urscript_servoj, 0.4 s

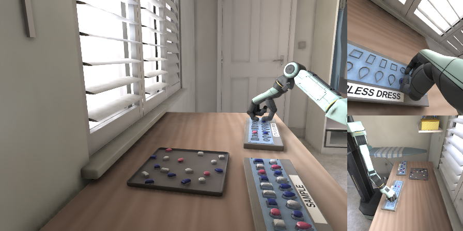R joints 50 19 103 19 -89 -28, 512 -379 31, 1 0 -100, 96 -28 1, 1, tips 22 43 125, 24 73 130, 8 52 89, -13 48 79. Torso joints 534. Base. Camera 534 831 333, 31 -93 -22, -95 -31 -3
servoj([0.8661, 0.3244, 1.7902, 0.3399, -1.5503, -0.4942])
rq_move(253)
set_thumb([0.022, 0.043, 0.125])
set_index([0.024, 0.073, 0.130])
set_middle([0.008, 0.052, 0.089])
set_ring([-0.013, 0.048, 0.079])
set_torso([0.534])
set_base([0.000, 0.000, 0.0000])

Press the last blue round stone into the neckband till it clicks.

servoj([0.8691, 0.3018, 1.7453, 0.3413, -1.4948, -0.5170])
rq_move(242)
set_thumb([0.023, 0.037, 0.131])
set_ring([-0.014, 0.048, 0.079])
set_torso([0.532])
